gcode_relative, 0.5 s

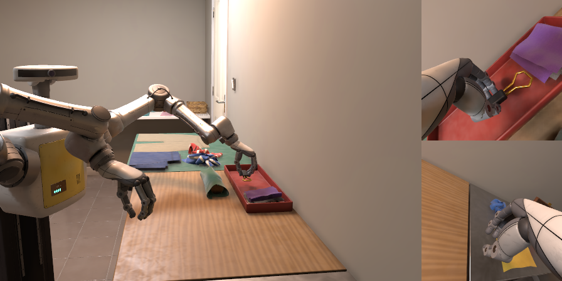R 536 -231 183, 17 0 -99, 99 0 17, 22, tips 15 32 134, 25 69 135, 7 70 135, -12 70 132. L 637 550 73, 0 0 -100, -97 -24 0, 17, tips 16 -32 134, 24 -66 135, 6 -65 135, -11 -63 131. Base. Camera 997 -1060 571, -30 93 -21, 95 31 1

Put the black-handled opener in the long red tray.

T1 G91 G1 X0.0 Y0.0 Z0.0 A0.0 B0.0 C0.0 S22.3
T2 G91 G1 X-0.3 Y1.9 Z-26.8 A-0.1 B0.1 C-0.5 S2.3
T2 M100 (thumb) 0.0 -0.1 0.9
